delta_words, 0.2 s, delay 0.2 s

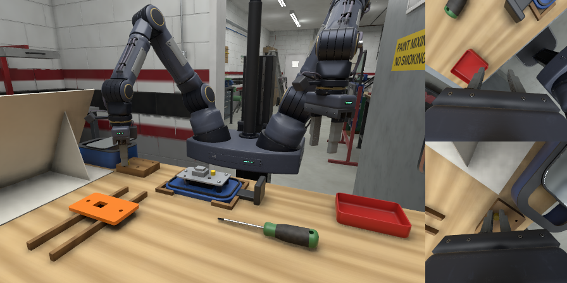R -283 279 730, 0 100 0, -28 0 96, 13. L 267 166 555, 0 100 0, -28 0 96, 52. Base. Camera 1198, 0 28 96, 100 -1 0

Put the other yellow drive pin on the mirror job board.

R up 23 tipaway 0 open 11 L right 0 B500500500
